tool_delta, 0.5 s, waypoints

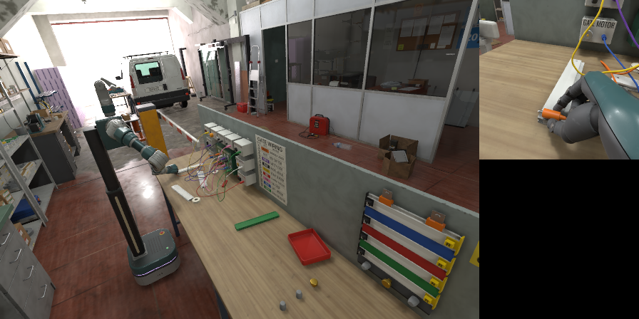R -643 877 1702, -9 78 61, 86 -25 44, 3, tips 16 33 124, 16 59 126, 6 44 69, -10 41 61, -21 40 55. Base. Camera 1763, -5 44 90, 99 11 0

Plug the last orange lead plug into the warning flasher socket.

R500500499500500500497t500515495i502484494m501500497r500500498l500501498 B500500500
